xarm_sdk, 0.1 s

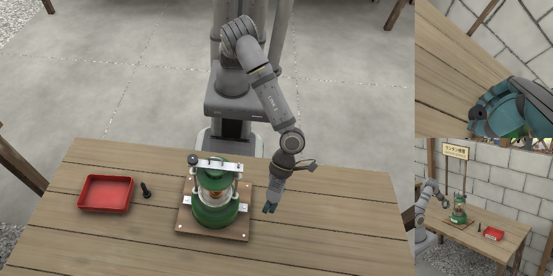R 555 168 93, 0 0 -100, 95 -33 0, 21, tips 13 21 105, 18 54 106, 3 54 105. Base. Camera 907 44 868, -59 -11 -80, -15 99 -2
arm.set_servo_cartesian([554.9, 167.7, 92.7, 179.7, -0.1, 71.0])
arm.set_gripper_position(217)
arm.move_thumb(12.7, 20.8, 104.7)
arm.move_index(17.8, 54.4, 105.9)
arm.move_middle(3.1, 53.7, 104.7)
base.move(0.0, 0.0, 0.0)

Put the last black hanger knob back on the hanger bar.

arm.set_servo_cartesian([555.3, 155.9, 159.4, 179.7, 0.0, 78.3])
arm.set_gripper_position(65)
arm.move_thumb(13.7, 30.8, 102.7)
arm.move_index(17.2, 46.3, 103.9)
arm.move_middle(3.2, 52.6, 104.3)
